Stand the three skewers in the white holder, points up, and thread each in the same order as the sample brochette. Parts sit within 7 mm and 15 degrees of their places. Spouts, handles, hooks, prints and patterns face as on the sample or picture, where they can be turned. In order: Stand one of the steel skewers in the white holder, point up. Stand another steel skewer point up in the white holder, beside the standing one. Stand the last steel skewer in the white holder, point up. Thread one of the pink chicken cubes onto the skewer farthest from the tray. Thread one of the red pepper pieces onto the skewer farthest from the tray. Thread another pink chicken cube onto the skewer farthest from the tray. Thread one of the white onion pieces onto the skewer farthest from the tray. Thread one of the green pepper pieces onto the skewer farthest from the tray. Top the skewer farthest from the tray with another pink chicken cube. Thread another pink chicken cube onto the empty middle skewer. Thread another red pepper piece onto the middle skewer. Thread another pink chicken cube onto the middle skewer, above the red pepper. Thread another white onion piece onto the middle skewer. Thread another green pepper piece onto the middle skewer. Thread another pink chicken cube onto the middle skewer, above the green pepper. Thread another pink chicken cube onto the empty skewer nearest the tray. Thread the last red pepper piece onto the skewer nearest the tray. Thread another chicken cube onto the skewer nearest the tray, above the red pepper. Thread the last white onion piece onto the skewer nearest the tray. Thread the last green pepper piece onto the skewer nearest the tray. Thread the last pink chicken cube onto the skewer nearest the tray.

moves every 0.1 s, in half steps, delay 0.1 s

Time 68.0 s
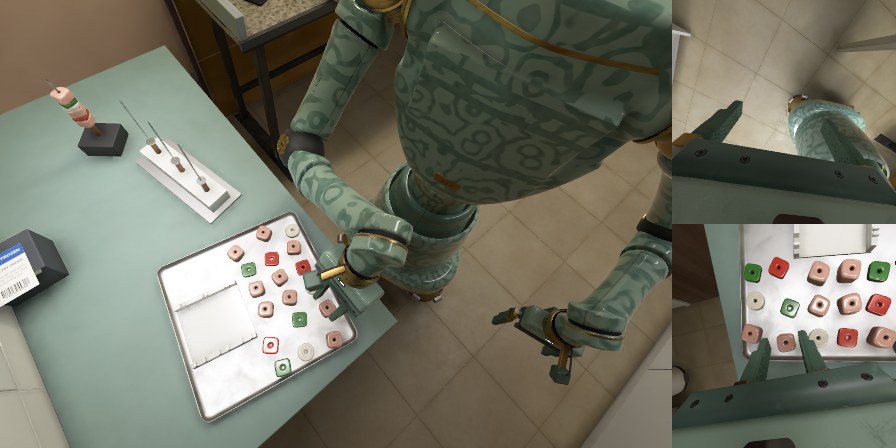C565 R502650278467590472436501577039e487628352 L615686270500600500415500553110e670633316

R498540501
R500530500
R501520502
R501510502
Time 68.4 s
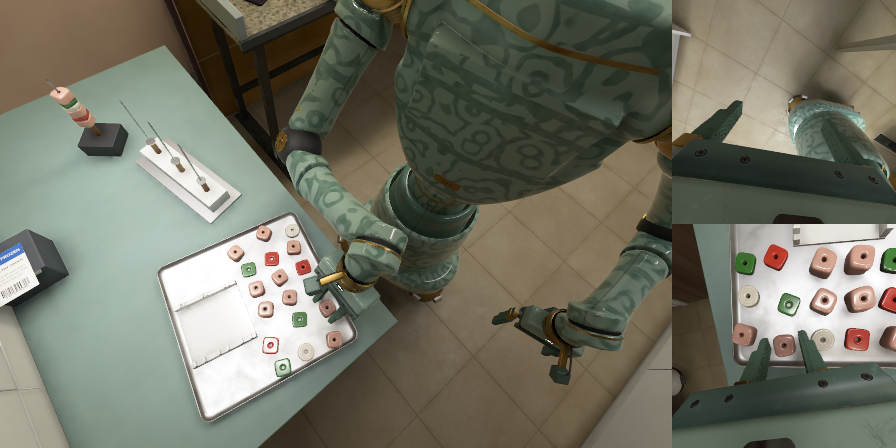C565 R502659277467590472436501577039e486629354 L615686270500600500415500553110e670633316

R501504502
hold
hold
R500498500502500499494
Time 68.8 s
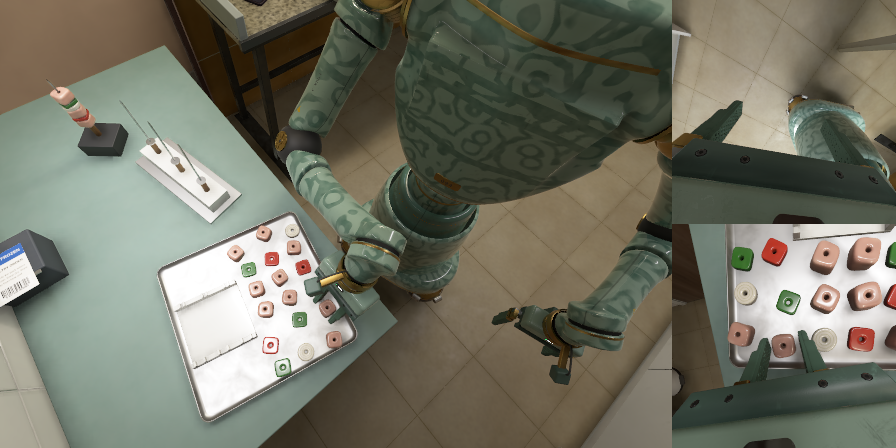C565 R502660278467590472436501577039e486629354 L615686270500600500415500553110e670633316

hold
R500500500500500500494
hold
R501500502500500500494
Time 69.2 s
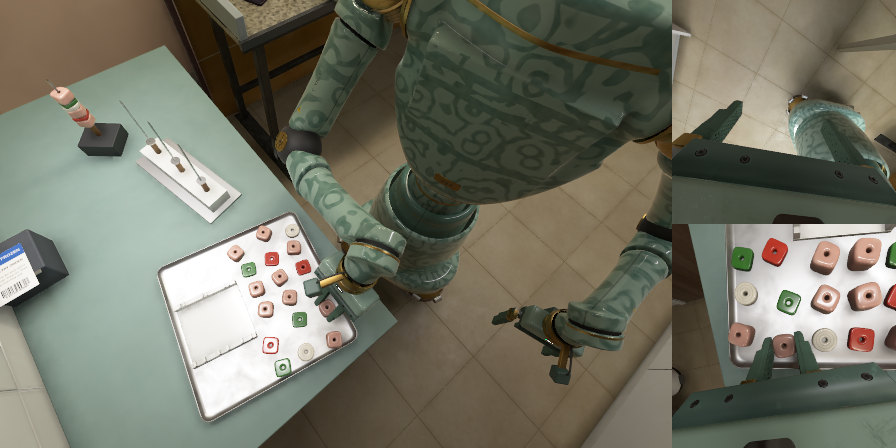C565 R502659277467590472436501577028e486629354 L615686270500600500415500553110e670633316

hold
R500494500500500500494
R500466500
R497436506
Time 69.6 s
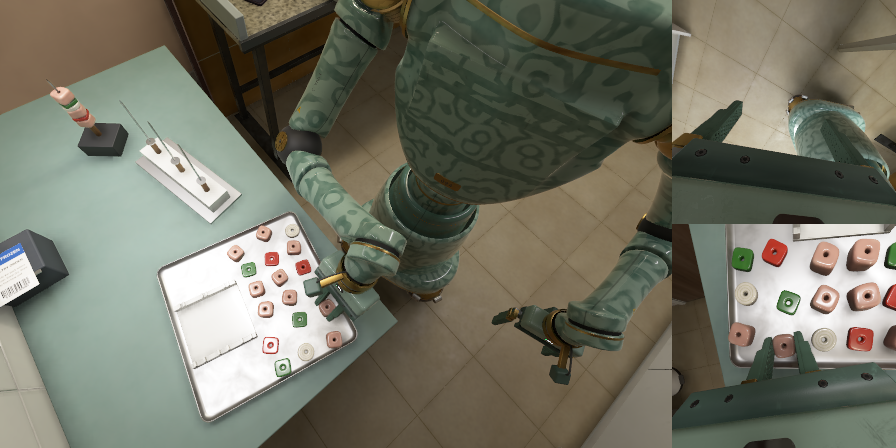C565 R502656278467590472436501577027e486629353 L615686270500600500415500553110e670634316

R477430530500498500500
R457436556500496500500e439476530
R443450573500496500500e396448547
R437462582502496499500e396440565
